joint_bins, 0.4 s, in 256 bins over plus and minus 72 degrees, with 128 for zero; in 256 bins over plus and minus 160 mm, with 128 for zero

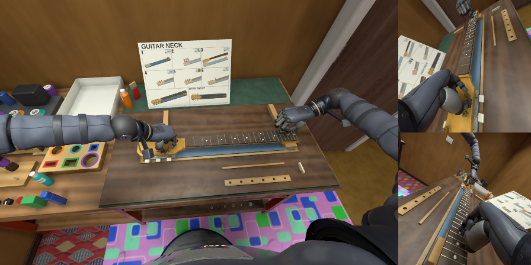R joints 43 61 -54 59 132 -87 -101, 469 -396 931, -7 34 -94, 9 94 33, 0, tips 21 44 80, 19 41 121, 6 43 75, -10 40 66, -22 39 60. L joints 84 37 -114 106 64 -29 19, 474 52 922, -1 1 -100, -46 89 1, 9, tips 16 -30 124, 16 -62 125, 7 -45 64, -10 -42 58, -21 -41 52. Torso joints 788. Base. Head -9 54. Camera 121 -11 1492, 58 -9 -81, -16 -99 0

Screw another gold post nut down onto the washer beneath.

128 128 128 128 128 128 128 1 128 128 128 128 127 128 128 128 128 128 128 128 128 128 128 104 125 152 141 75 73 210 23 127 127 128 128 126 128 127 129 135 128 130 134 128 129 134 128 128 128 128 128 128
